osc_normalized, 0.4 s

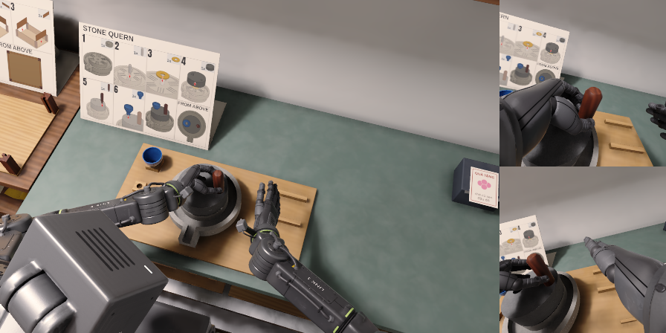R 491 -82 177, 34 72 -60, 90 -43 0, 25, tips 47 87 63, 23 120 81, 4 129 86, -15 122 82, -34 103 72. L 536 5 169, 30 -76 -58, -93 -36 0, 21, tips 13 -21 105, 20 -55 106, 5 -55 106, -8 -35 48, -18 -34 43. Base. Camera -14 -215 1219, 50 13 -85, 28 -96 2

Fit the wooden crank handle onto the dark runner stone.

[0.000, 0.000, 0.000, 0.000, 0.000, 0.000, 0.39, 0.000, 0.000, 0.000, 0.000, 0.000, 0.000, 0.000, 0.000, 0.000, 0.000, 0.000, 0.000, 0.000, 0.000, 0.000, -0.010, 0.022, 0.015, 0.000, 0.000, 0.000, 0.34, -0.008, 0.056, 0.008, 0.002, -0.041, 0.002, 0.005, -0.048, 0.008, 0.001, 0.006, 0.001, 0.000, 0.000, 0.000, 0.000, 0.000, 0.000]
